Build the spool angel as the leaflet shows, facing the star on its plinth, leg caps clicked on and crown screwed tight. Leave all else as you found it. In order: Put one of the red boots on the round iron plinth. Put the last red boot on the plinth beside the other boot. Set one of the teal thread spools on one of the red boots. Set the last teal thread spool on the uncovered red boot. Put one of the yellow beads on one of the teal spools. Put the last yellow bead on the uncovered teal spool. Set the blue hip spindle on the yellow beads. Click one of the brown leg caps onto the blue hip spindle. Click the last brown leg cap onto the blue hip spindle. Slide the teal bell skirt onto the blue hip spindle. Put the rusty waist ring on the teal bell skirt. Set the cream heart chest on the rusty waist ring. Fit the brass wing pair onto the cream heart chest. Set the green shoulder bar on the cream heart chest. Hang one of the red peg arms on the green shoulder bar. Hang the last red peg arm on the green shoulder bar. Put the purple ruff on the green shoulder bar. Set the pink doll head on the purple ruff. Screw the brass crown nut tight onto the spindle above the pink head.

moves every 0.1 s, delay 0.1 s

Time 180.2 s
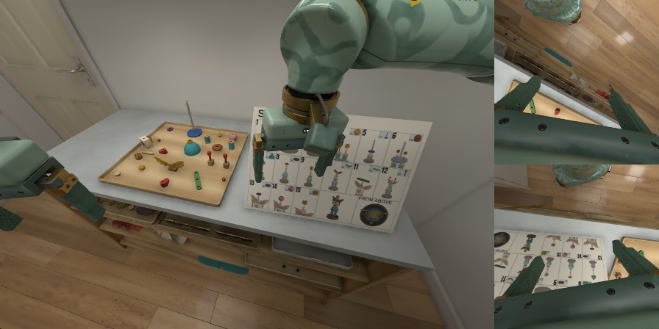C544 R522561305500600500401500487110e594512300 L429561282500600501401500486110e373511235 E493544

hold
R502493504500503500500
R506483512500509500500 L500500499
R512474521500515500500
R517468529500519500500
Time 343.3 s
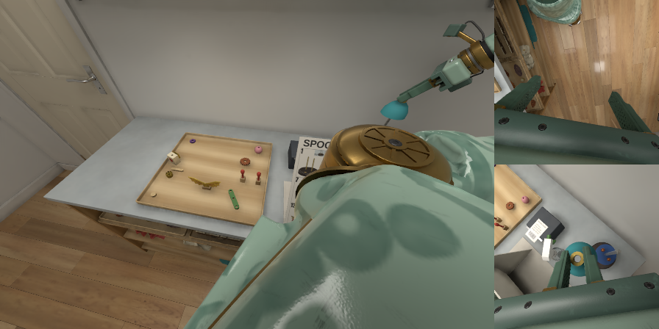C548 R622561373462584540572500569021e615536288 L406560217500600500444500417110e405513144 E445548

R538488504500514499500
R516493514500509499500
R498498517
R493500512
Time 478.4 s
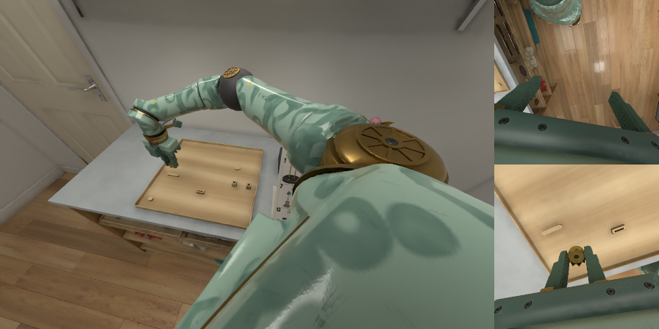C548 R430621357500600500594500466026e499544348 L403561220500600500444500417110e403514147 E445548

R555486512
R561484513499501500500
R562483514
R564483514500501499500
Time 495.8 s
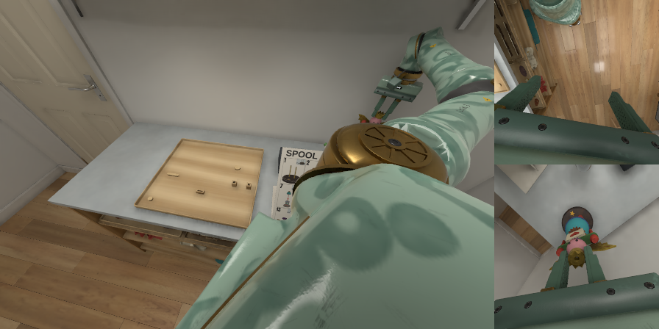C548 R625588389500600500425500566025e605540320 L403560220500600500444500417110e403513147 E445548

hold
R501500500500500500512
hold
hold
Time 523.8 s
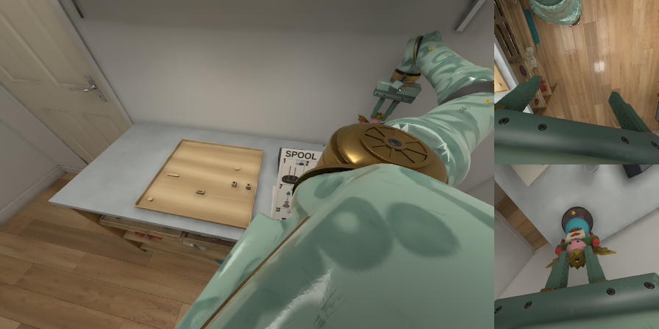C548 R625589389500600500415500553025e605540319 L403561220500600500444500417110e403514147 E445548

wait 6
R501501500
hold
hold
hold
R500501500500500500512
hold
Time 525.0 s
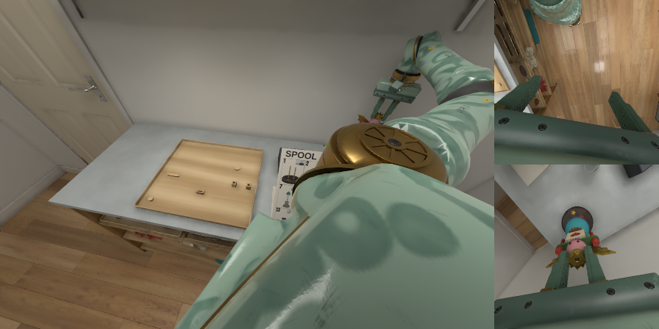C548 R625589389500600500415500553025e605540319 L403561220500600500444500417110e403514147 E445548

hold
hold
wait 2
R500499500500500500463
hold
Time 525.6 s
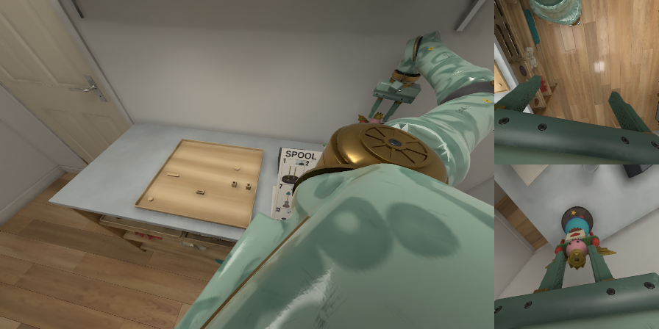C548 R625589389500600500415500553037e605541319 L403561220500600500444500417110e403514147 E445548

hold
hold
R500500500500504500500
R500500500500511500500
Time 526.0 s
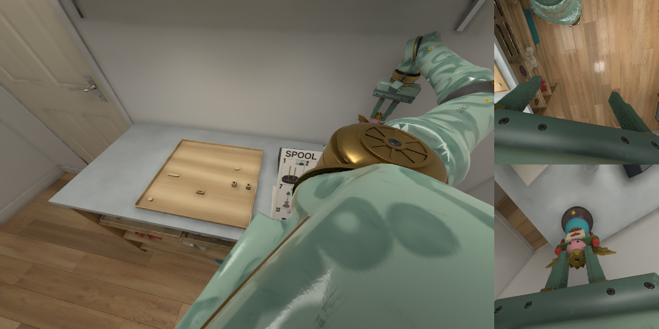C548 R625589389500600500415500553025e605541319 L403561220500600500444500417110e403514147 E445548

R500500500500513500500
R501500500500508500500
hold
hold
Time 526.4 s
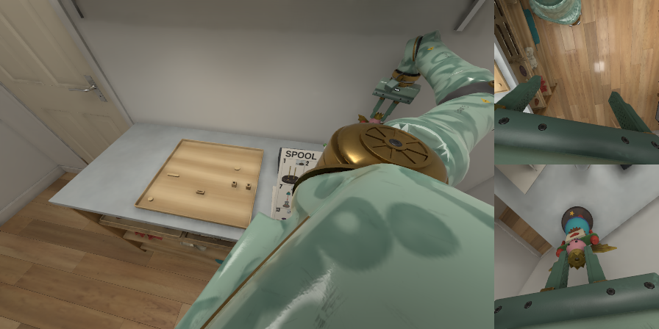C548 R625589389500600500423500564025e605541320 L403561220500600500444500417110e403514147 E445548

hold
R500500500500500499512
hold
R500499500500500500500
R500499499
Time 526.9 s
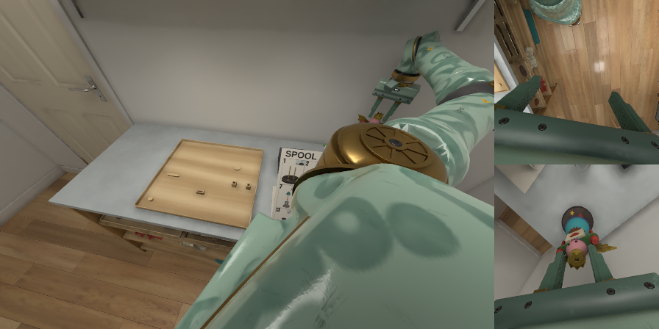C548 R625589389501600500423500564037e604541319 L403561220500600500444500417110e403514147 E445548

R500500499500489500500
R500500500500469500500e500499500
R500499500500453500500
R500499500499448500500
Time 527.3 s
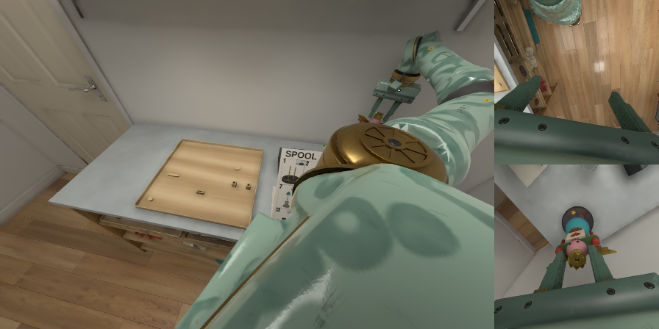C548 R625589389501600500412500548037e605540319 L403561220500600500444500417110e403514147 E445548

R500499499499447501500
R500500500499447501500e499495501
R500500500500447501500
R500500500500447500500
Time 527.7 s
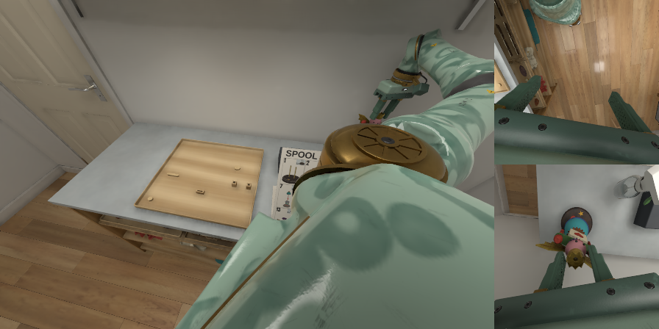C548 R625589389500600500403500475037e605537319 L403560220500600500444500417110e403514147 E445548

R500500499500447500500
R500499499500447500500e500495500
R501499500500448500500
R500499500499448501500
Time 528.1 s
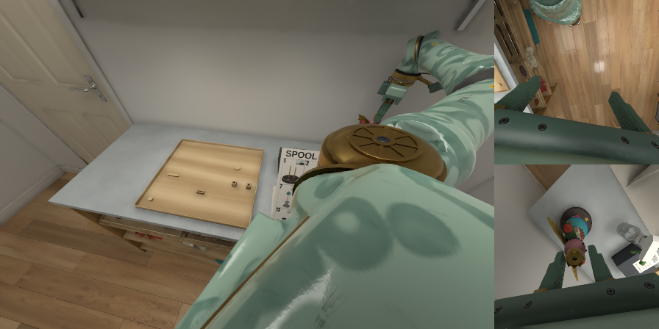C548 R625589389500600500447500415037e605535319 L403561220500600500444500417110e403514147 E445548

R500500500499447500500
R500500500500447500500e500497500
R500499499500447501500
R500499499500447501500
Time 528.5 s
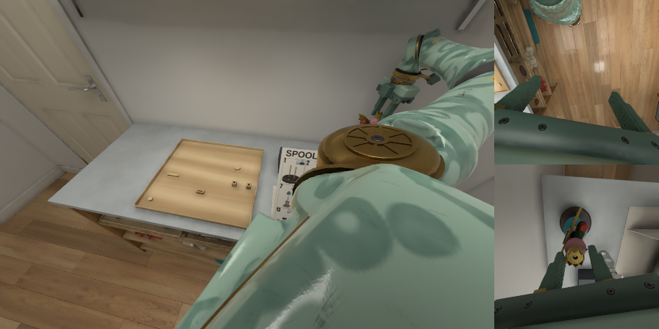C548 R625589389500600500519500402037e604532319 L403560220500600500444500417110e403513147 E445548

R501500500500448500500
R500500500500447500500e500497501
R500499500500458500463
R500499500500479500500
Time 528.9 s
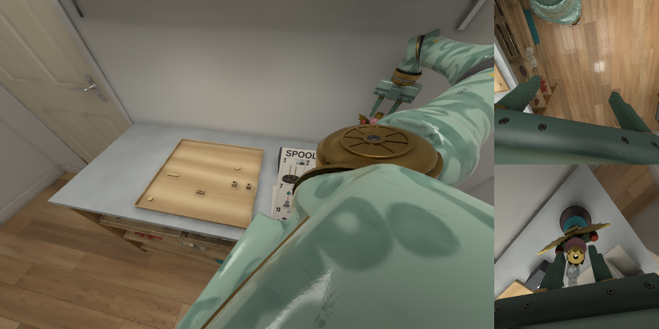C548 R625589389500600500582500442037e604530320 L403560220500600500444500417110e403514147 E445548

R501500500500494500500
hold
R500500499500512500500
R500500499500531500500
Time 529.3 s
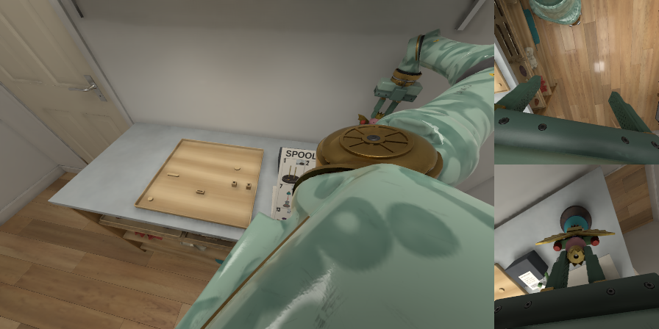C548 R625589389500600500591500459025e604530320 L403561220500600500444500417110e403514147 E445548

R500500500500546500500e501506500
R500500500500552499500
R500500500500553499500
R501500499500552500500
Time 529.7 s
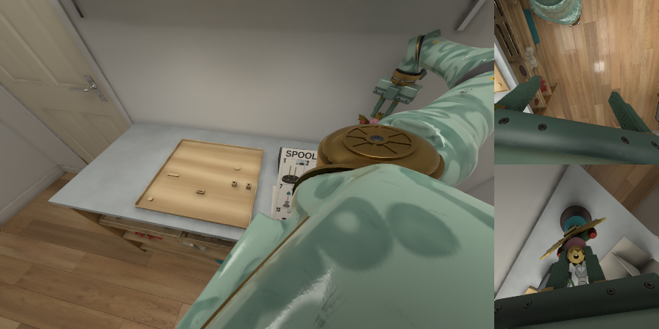C548 R625589389500600500555500416025e604532319 L403561220500600500444500417110e403514147 E445548

R501500499500552500500e501508500
R501500499500552499500
R500501500500552499500
R500501500500553500500
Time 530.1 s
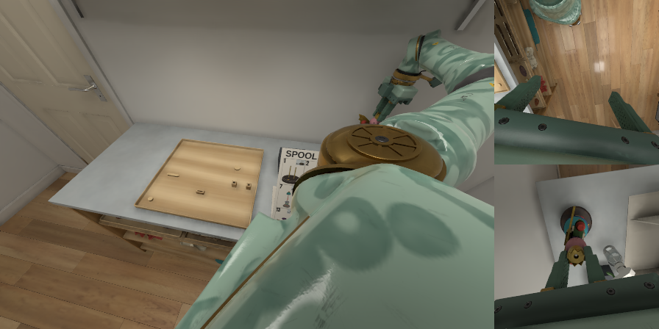C548 R625589389500600501484501401025e605534319 L403561220500600500444500417110e403514147 E445548

R500501500500553500500
R500501500500553500500
R500501500500552500500e500508501
R501501500500552500500
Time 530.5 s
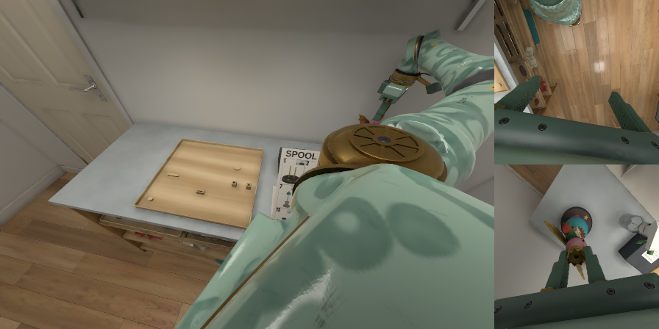C548 R625589389500600500421500439025e605535319 L403561220500600500444500417110e403514147 E445548

R501501500500552500500
R501501500501552499500
R500501500501552499500e501509499
R500501500500553499500
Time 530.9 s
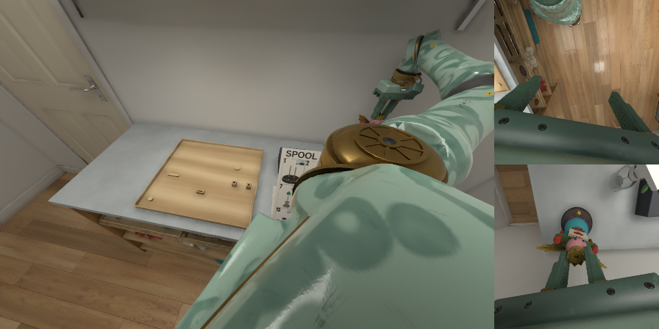C548 R625589389500600500400500509025e605538319 L403561220500600500444500417110e403514147 E445548

R500501500500541500500
R500501500500521500500
R501501500500506499500
hold
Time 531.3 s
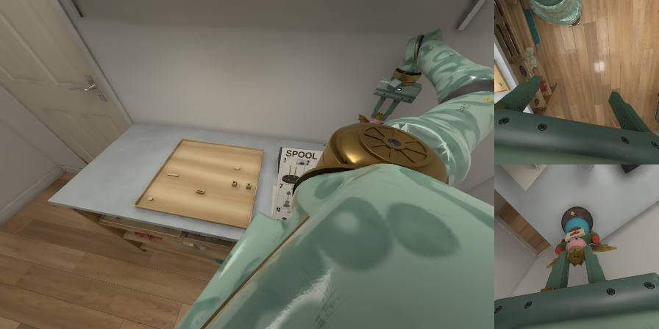C548 R625589389500600500420500560025e605540319 L403560220500600500444500417110e403514147 E445548

hold
R500501500500499500512
hold
hold
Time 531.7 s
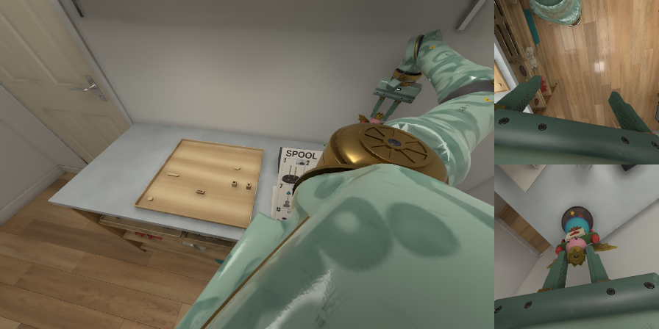C548 R625589389500600500421500561037e605540319 L403560220500600500444500417110e403514147 E445548

hold
R500499500500489500500
R500499500500469500500
R500500500499453500500e499496499
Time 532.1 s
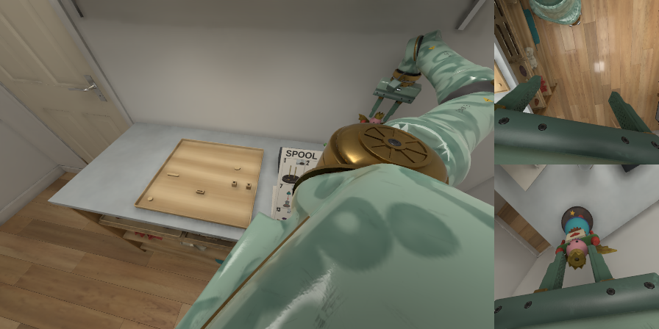C548 R625589389500600501418500557037e605540319 L403560220500600500444500417110e403514147 E445548

R500500499499448500500
R500499500500447500500
R500499500500447500500
R500500500500447501500
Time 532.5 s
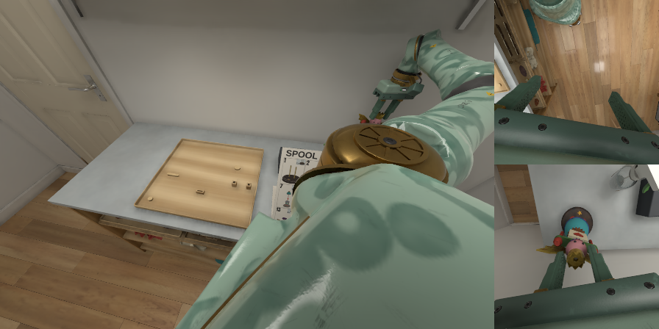C548 R625589389500600500400500490037e605537319 L403560220500600500444500417110e403513147 E445548

R500500499499447501500e499495501
R501499499499447500500
R500499500500447500500
R500500500500448500500e500496500
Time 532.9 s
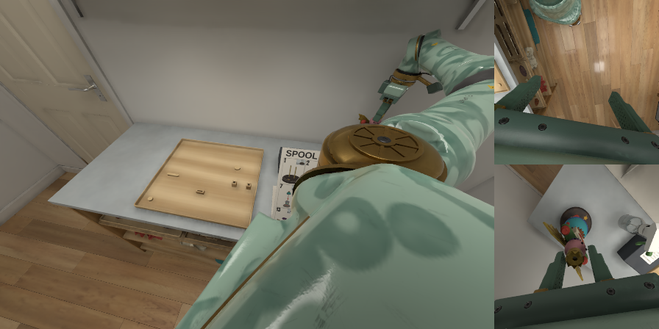C548 R625589389500600500435500424037e604535319 L403560220500600500444500417110e403513147 E445548

R500500500500448500500
R500499500500447500500
R500499500499447501500
R500499499499447501500e499499502
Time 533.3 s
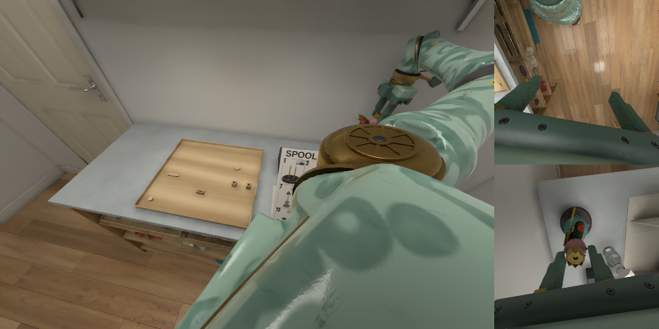C548 R625589389500600500504500400037e604533319 L403561220500600500444500417110e403514147 E445548

R500500500500447500500
R500500500500447500500
R501500499500447500500
R500499499500459501463
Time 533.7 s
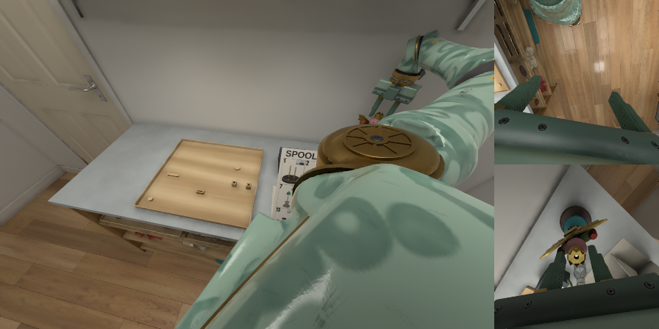C548 R625589389500600500572500431037e604531320 L403561220500600500444500417110e403514147 E445548

R500499500500478500500
R500500500500494500500
hold
R501500500500512500500
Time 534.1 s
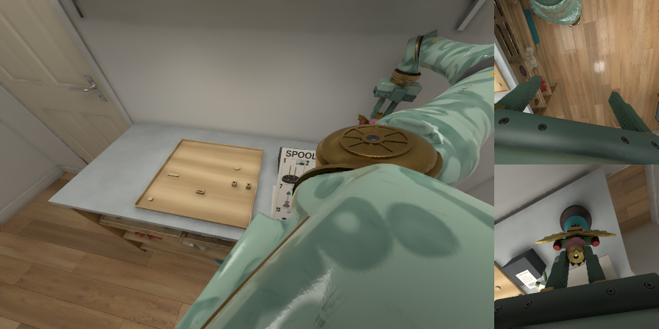C548 R625589389500600500593500462026e604530320 L403561220500600500444500417110e403514147 E445548

R501500500500531500500e500504500
R500500500500546500500
R500500500500552499500
R500500500500552499500e501506499
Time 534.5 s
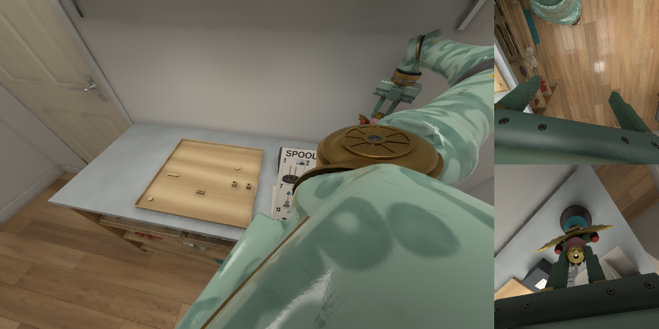C548 R625589389499600500572500431026e604531320 L403560220500600500444500417110e403514147 E445548

R501500499500553499500
R501500499500553499500
R501500499500552500500
R500500500500552500500e500506500
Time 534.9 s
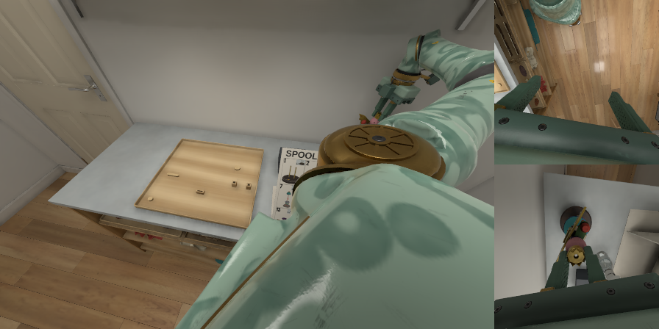C548 R625589389500600500505500400026e604533319 L403561220500600500444500417110e403514147 E445548

R500500500500552500500
R500501500500553499500
R500501499500553499500e501507499
R500501499500552500500
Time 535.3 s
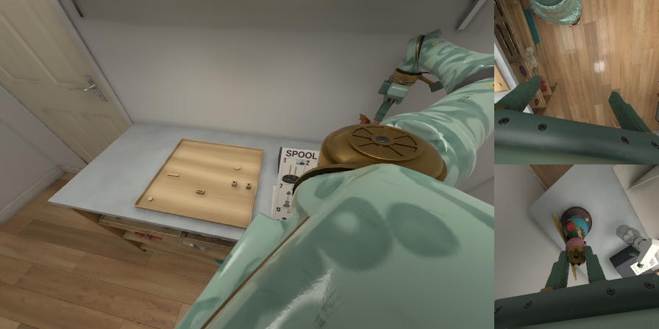C548 R625589389500600500436500423026e604535319 L403560220500600500444500417110e403514147 E445548

R500501500501552500500
R500501500501552500500
R501501500500553500500e499508500
R501501500500552500500
